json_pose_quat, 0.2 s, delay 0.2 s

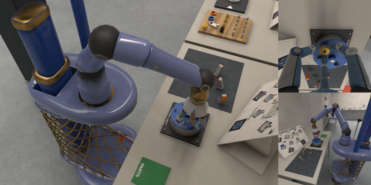R 500 -2 948, 0 0 -100, -88 47 0, 33, tips 0 -24 147, 21 12 146, -21 12 147. Base. Camera 550 -569 1817, -27 56 -78, 91 42 -2
{"arm": {"position": [0.500, -0.002, 0.948], "rotation": [0.000, 0.513, -0.859, -0.001], "gripper": 0.033, "thumb": [0.000, -0.024, 0.147], "index": [0.021, 0.012, 0.146], "middle": [-0.021, 0.012, 0.147]}, "base": [0.000, 0.000, 0.000]}

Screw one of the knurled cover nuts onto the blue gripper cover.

{"arm": {"rotation": [0.000, 0.557, -0.831, -0.001], "gripper": 0.032, "thumb": [0.000, -0.022, 0.147], "middle": [-0.020, 0.011, 0.147]}}
